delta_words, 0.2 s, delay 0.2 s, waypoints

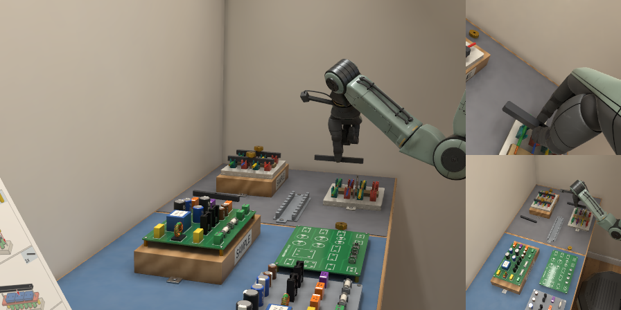R 304 356 1697, 2 100 1, 33 -1 94, 0, tips 20 42 148, 22 69 150, 8 54 76, -13 52 67. Base. Camera 1320, 0 21 98, 100 -2 0

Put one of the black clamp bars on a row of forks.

R right 28 down 3 away 1 tipaway 2 ccw 2 close 1t502511497i502489496m500500500r500500500 B500500500
